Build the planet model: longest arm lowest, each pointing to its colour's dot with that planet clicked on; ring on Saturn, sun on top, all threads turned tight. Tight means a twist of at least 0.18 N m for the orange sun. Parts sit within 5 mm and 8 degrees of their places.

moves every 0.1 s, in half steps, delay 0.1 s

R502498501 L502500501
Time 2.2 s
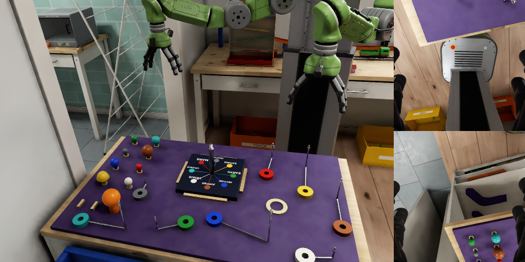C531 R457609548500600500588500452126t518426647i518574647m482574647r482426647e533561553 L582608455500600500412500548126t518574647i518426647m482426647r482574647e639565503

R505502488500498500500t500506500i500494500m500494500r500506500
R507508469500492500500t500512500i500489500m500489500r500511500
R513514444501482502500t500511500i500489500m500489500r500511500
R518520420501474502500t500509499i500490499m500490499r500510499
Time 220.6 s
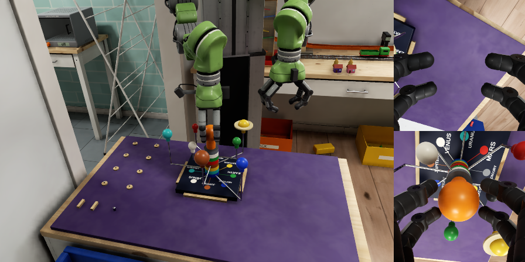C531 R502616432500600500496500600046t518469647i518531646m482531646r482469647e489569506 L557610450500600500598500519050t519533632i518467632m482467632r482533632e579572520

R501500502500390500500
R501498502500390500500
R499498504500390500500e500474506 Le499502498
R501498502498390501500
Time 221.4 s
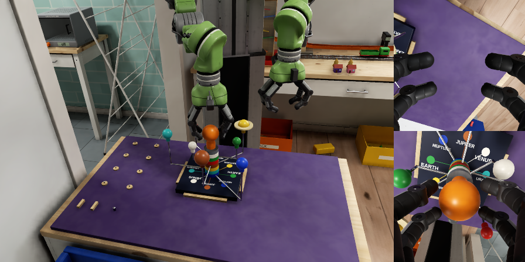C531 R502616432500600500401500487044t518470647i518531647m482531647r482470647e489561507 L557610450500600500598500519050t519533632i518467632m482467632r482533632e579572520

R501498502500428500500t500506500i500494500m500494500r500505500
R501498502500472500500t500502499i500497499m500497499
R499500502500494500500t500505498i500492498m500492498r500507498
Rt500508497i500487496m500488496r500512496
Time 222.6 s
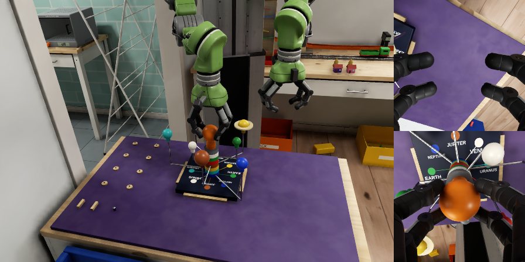C531 R502616432500600500411500545031t519477646i518524646m482523646r482478646e489563507 L557610450500600500598500519050t519533632i518467632m482467632r482533632e579572520

R499498502500610500500m500487496
R499498502500612500500t499510497i500487496m500488497r500513496
R499498504500612500500m500489497
R499498504500610500500t499509497i500488496r500512496
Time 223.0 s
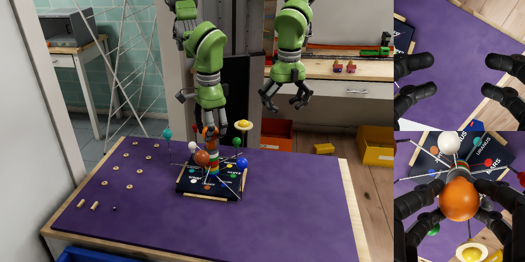C531 R502616432500600500473500596031t519477646i518523646m482523646r482477646e489566507 L557610450500600500598500519050t519533632i518467632m482467632r482533632e579572520

R499498504500610500500m500490497
R499498504500612500500i500489497
R499498504502612499500
R499498504502612499500t500511496i500487496m500488496r500514495
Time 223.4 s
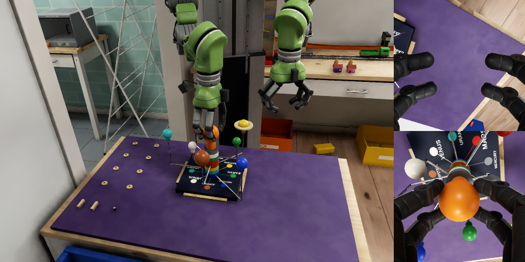C531 R502616432500600500554500584031t518476646i518523646m482523646r482477646e489570506 L557610450500600500598500519050t519533632i518467632m482467632r482533632e579572520

R499498504500610500500
R499498504500610500500
R499498504500612500500i500486496m500487496
R501498504500612500500t500511497
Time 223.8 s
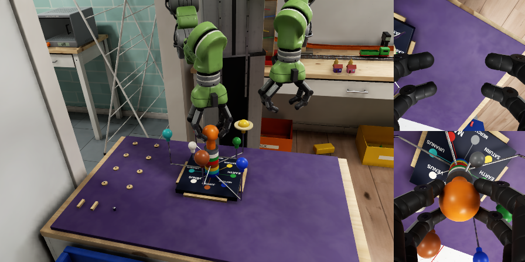C531 R502616431500600500598500517030t519477646i518524646m482523646r482478646e489573505 L557610450500600500598500519050t519533632i518467632m482467632r482533632e579572520

R502498506500610500500
R502498506500610500500i500485495r500514495
R501498504500612500500
R501498504500612500500t499510497i500486496r500513496
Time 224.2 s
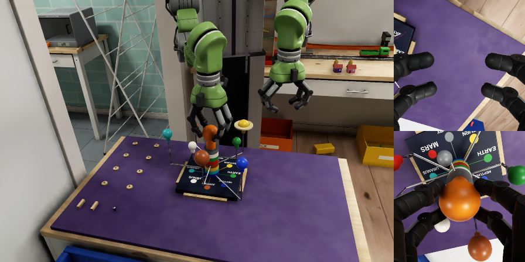C531 R502616432500600500585500447030t519477646i518524646m482523646r482478646e489575505 L557610450500600500598500519050t519533632i518467632m482467632r482533632e579572520

R501498504500610500500
R501498504500610500500t499509497i501487496m501488496r500512496
R501498504500612500500t500508498i500489497m500490497r500510497
R501498504500612500500t500503499i500495499m500496499r500504499
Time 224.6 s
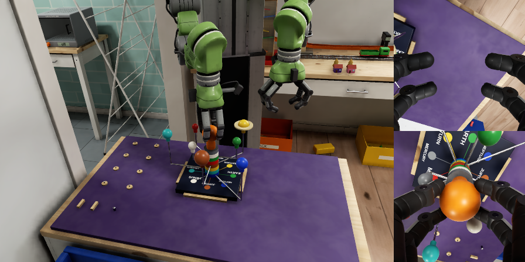C531 R502616432500600500507500400031t518477646i518524646m482523646r482478646e490578504 L557610450500600500598500519050t519533632i518467632m482467632r482533632e579572520

R501498504500608500500t500499500i500500501m500500501r500499500
R501498502500574500500t500499500i500501500m500501500r500499500
R501498502500530500500t500498500i500501500m500501500r500498500
Rt500498500i500502500m500502500r500498500
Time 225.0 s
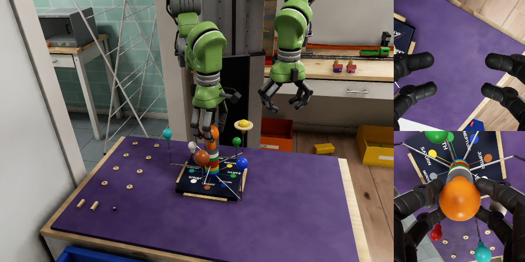C531 R502616432500600500446500416034t519475646i518526647m482525647r482476646e490579503 L557610450500600500598500519050t519533632i518467632m482467632r482533632e579572520

Rt500496500i500504500m500504500r500495500
R501500502500498500500t500495500i500506499m500506499r500494500
R501500502500468500500i500504499m500504500
R501498502500428500500i500502500
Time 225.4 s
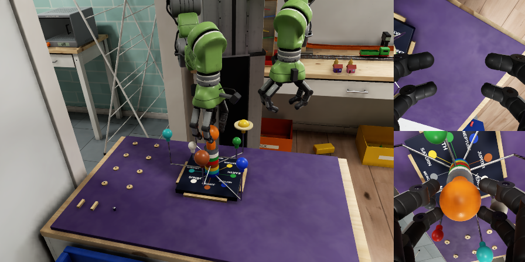C531 R502616432500600500446500416042t519471647i518529647m482529646r482472646e490579503 L557610450500600500598500519050t519533632i518467632m482467632r482533632e579572520

R501498502500404500500t500499500
R501498502498398501500
R501498502500398500500
R501498502500398500500
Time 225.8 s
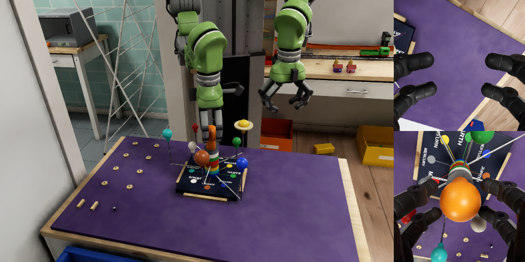C531 R502616432500600500516500401046t519469647i518532647m482531647r482470646e490578504 L557610450500600500598500519050t519533632i518467632m482467632r482533632e579572520

R499500502500398500500
R499498502500400500500
R501498502500398500500
R501498502500398500500
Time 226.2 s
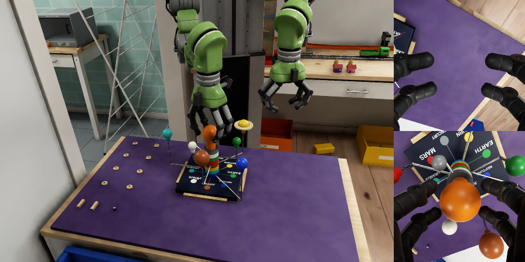C531 R502616432500600500580500440046t519469647i518532647m482531647r482470646e489576504 L557610450500600500598500519050t519533632i518467632m482467632r482533632e579572520

R501500502500398500500
R501500502500400500500
R501498502500398500500
R501498502500398500500
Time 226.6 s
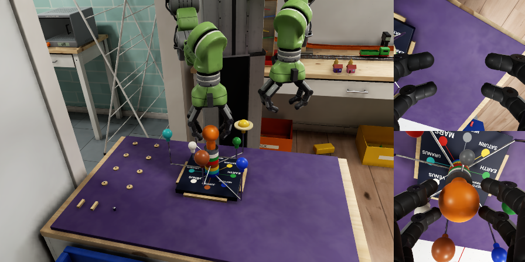C531 R502616432500600500599500512046t519469647i518532647m482531647r482470646e489574505 L557610450500600500598500519050t519533632i518467632m482467632r482533632e579572520

R501498502500398500500
R499498502498398501500
R501498502498398501500
R501500502500398500500
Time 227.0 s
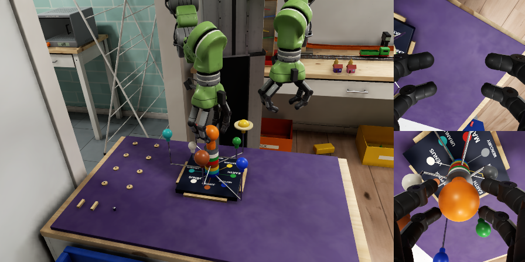C531 R502616432500600500562500578046t519469647i518532647m482531647r482470646e489572506 L557610450500600500598500519050t519533632i518467632m482467632r482533632e579572520

R501498502500398500500
R501498504500400500500t500501500i500499500m500499500
R501498502500400500500t500505500i500495500m500495500r500504500
R501500502500400500500
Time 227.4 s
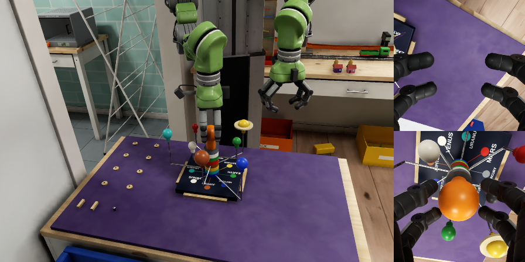C531 R502616432500600500491500600045t519470647i518531647m482530647r482470646e489569506 L557610450500600500598500519050t519533632i518467632m482467632r482533632e579572520

R499498502498428501500t500505500i500495500m500495500r500504500
R499498502500470500500t500504500i500495500m500496500r500504500
Rt500501500i500499500m500499500r500501500
Rt500504499i500494499m500494499r500505499
